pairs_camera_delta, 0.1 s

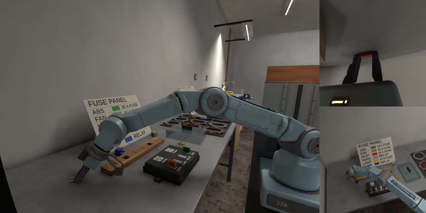R -253 225 497, -58 81 -4, 28 16 -95, 28. Base. Camera 323, 2 -99 -16

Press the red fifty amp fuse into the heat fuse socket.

position x=+0 y=+1 z=-1 rotation rx=-0.2 ry=+0.0 rz=-0.2 grip=-28 | base forward=+0 left=+0 turn_left=+0.0
